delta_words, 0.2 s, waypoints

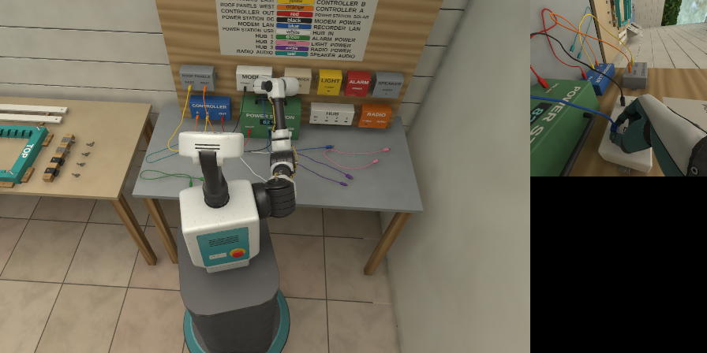R 3 1065 1294, 2 67 75, -100 -5 8, 1, tips 15 35 124, 16 58 125, 7 45 63, -11 43 56, -22 42 51. Base. Camera 2168, 1 80 60, 100 -1 0

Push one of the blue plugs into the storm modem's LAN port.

R right 2 away 10 tipaway 0 close 1t503532486i506470485m500500500r500500500l501500500 B500500500
